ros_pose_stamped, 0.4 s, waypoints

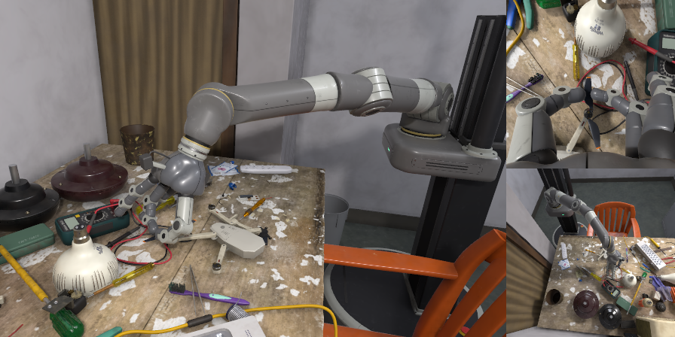R 695 646 54, 32 37 -87, 78 -62 3, 7, tips 0 -20 158, 30 103 172, 0 10 162, -30 103 172. Camera 405 1232 473, 15 -91 -39, -98 -18 5
pose: {position: {x: 0.6947, y: 0.6456, z: 0.0544}, orientation: {x: -0.869, y: -0.425, z: -0.232, w: 0.098}}
gripper: {position: 0.0073}
thumb: {thumb_x: 0.0000, thumb_y: -0.0205, thumb_z: 0.1577}
index: {index_x: 0.0303, index_y: 0.1033, index_z: 0.1720}
middle: {middle_x: 0.0000, middle_y: 0.0102, middle_z: 0.1615}
ring: {ring_x: -0.0303, ring_y: 0.1032, ring_z: 0.1720}

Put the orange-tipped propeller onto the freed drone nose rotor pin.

pose: {position: {x: 0.6872, y: 0.6426, z: 0.0514}, orientation: {x: -0.865, y: -0.431, z: -0.244, w: 0.074}}
gripper: {position: 0.0000}
thumb: {thumb_x: 0.0000, thumb_y: -0.0173, thumb_z: 0.1560}
index: {index_x: 0.0303, index_y: 0.1067, index_z: 0.1704}
middle: {middle_x: 0.0000, middle_y: 0.0053, middle_z: 0.1591}
ring: {ring_x: -0.0303, ring_y: 0.1066, ring_z: 0.1704}
